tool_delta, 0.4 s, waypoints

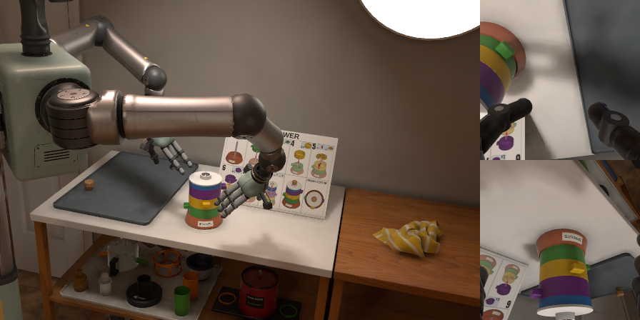R 49 770 1460, -32 84 44, -81 0 -59, 126, tips 0 -75 145, 23 74 147, 0 74 147, -23 74 147. L -217 738 1658, 12 97 20, -85 -1 53, 49, tips 0 34 145, 23 -100 132, 0 -32 146, -23 -97 134. Base. Camera 937, 2 39 92, 100 -6 0

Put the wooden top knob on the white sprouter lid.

R499500499500500500500t500500500i500500500m500500500r500500500 L524635538491511454501t500500500i500497497m500499500r500495495 B500500500
